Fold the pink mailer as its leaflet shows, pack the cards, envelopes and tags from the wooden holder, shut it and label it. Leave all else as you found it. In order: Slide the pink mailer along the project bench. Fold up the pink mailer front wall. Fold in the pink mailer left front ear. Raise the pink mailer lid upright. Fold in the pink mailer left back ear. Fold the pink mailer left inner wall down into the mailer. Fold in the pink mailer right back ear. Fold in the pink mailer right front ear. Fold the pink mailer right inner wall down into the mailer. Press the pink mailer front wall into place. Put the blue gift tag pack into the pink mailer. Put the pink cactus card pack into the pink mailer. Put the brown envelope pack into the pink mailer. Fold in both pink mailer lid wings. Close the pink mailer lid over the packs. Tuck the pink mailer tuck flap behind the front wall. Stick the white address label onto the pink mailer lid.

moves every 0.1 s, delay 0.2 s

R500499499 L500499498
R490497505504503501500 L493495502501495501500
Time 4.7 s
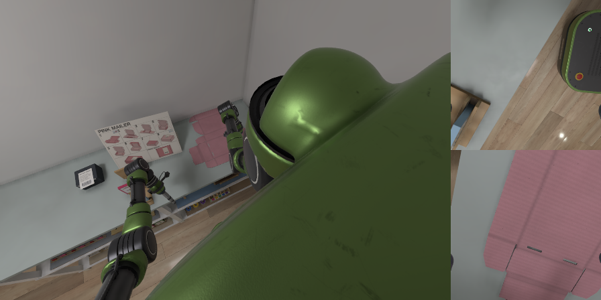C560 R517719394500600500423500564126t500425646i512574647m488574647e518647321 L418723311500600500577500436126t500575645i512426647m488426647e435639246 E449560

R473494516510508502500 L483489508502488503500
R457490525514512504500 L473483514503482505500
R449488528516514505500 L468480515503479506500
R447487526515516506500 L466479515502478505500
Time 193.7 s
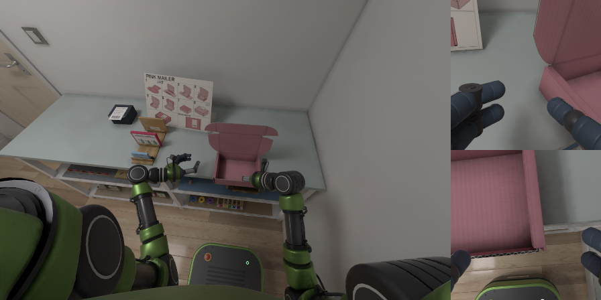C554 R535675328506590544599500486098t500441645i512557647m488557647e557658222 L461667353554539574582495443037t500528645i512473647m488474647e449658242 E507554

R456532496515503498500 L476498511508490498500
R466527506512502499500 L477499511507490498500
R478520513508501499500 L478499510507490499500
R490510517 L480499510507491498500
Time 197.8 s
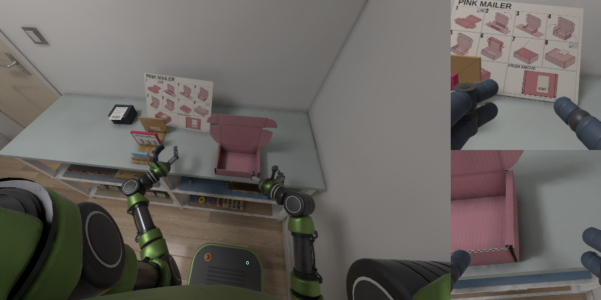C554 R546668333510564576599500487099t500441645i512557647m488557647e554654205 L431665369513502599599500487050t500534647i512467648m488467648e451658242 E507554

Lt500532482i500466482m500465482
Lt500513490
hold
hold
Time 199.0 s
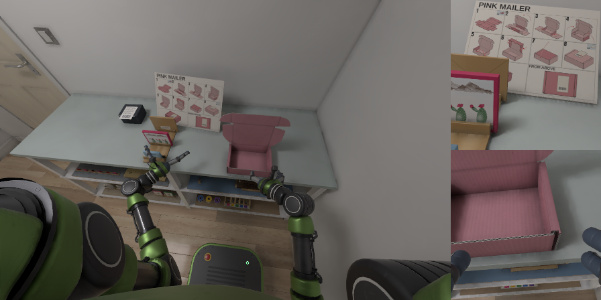C554 R545668333510565576599500487099t500441645i512557647m488557647e553654205 L430665368513502599599500487126t500602627i512398629m488398629e449658242 E507554

B489547500
B492535500
B495521500
hold
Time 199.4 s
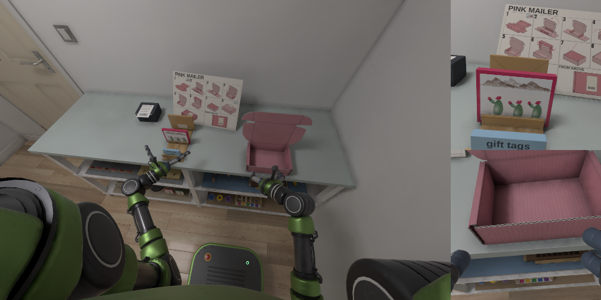C554 R547668333510564576599499487099t500441645i512557647m488557647e556654205 L432665369514502599599500486126t500602627i512398629m488398629e452658242 E507554

hold
hold
hold
hold
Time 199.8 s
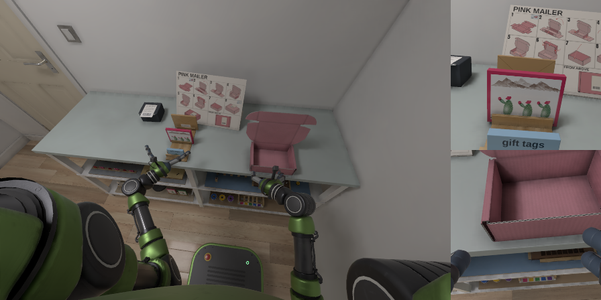C554 R547668333510564576599500487099t500441645i512557647m488557647e555654205 L432665369514502599599500486126t500602627i512398629m488398629e452658242 E507554

hold
hold
L501499499
hold
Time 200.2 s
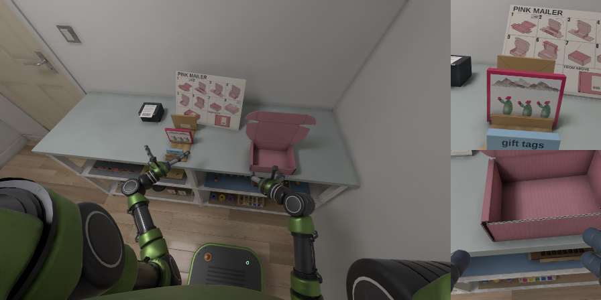C554 R546668333510564576599500487099t500441645i512557647m488557647e554654205 L431665369513502599599500487126t500602627i512398629m488398629e451658242 E507554

hold
hold
hold
L500508499t500492505i500508504m500508504
L501517498t500487509i500513508m500513508
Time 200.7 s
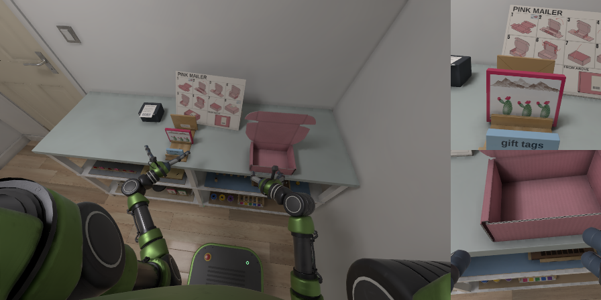C554 R546668333510564576599500487099t500441645i512557647m488557647e554654205 L431665369513502599599500487126t500602627i512398629m488398629e450658242 E507554

L502523498t500487509i500512508m500512508
L502525497t500488508i500512508m500512508
L502525497t500488508i500511507m500511507
L501525497500499500500t500489507i500514508m500514508
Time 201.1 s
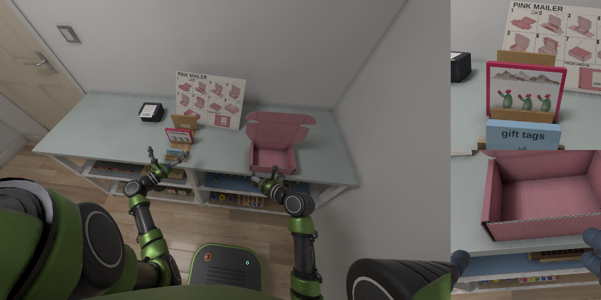C554 R546668333510564576599500487099t500441645i512557647m488557647e554654205 L431668368513502599599500487126t500593633i512407634m488407634e450658242 E507554

L501525498t500490506i500512507m500512507
L501524498t500490504i500511505m500511505
L501517498t500490502i500510502m500510502
Lt500494502i500505502m500505502
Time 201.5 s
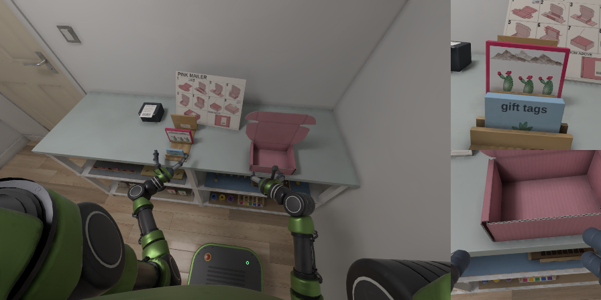C554 R546668333510564576599500487099t500441645i512557647m488557647e554654205 L432677368513502599599500487126t500580643i512421643m488421643e450658242 E507554

Lt500484504i500513503m500513503
Lt500497500i500502500m500502500
Lt500485502i500512502m500512502
Lt500505497i500497498m500497498
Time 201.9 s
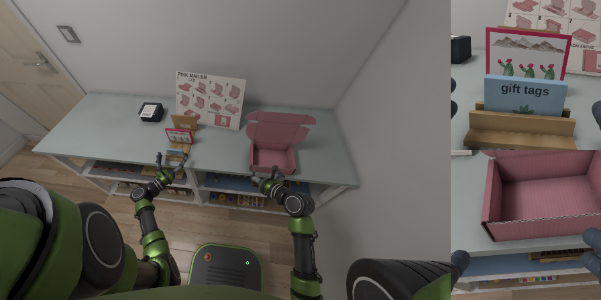C554 R546668333510564576599500487099t500441645i512557647m488557647e554654205 L432683367513502599599500487117t500567647i512433648m488432648e450658243 E507554

L501500502t500496500i500504500m500504500
L502501510t500507498i500496498m500496498
L502502518
L502502523
